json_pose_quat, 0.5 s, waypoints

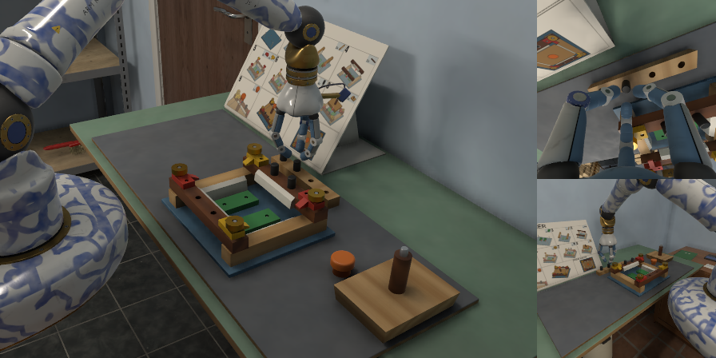R 613 66 78, 0 -1 -100, -77 -63 0, 22, tips 0 -19 146, 17 9 146, -17 10 147. Base. Camera 1 -744 609, 48 71 -51, 84 -54 3
{"arm": {"position": [0.613, 0.066, 0.078], "rotation": [0.005, 0.904, -0.427, 0.004], "gripper": 0.022, "thumb": [0.000, -0.019, 0.146], "index": [0.017, 0.009, 0.146], "middle": [-0.017, 0.010, 0.147]}, "base": [0.000, 0.000, 0.000]}

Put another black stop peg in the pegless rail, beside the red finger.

{"arm": {"position": [0.615, 0.067, 0.052], "rotation": [0.004, 0.904, -0.427, 0.005], "index": [0.017, 0.010, 0.146], "middle": [-0.016, 0.009, 0.147]}}
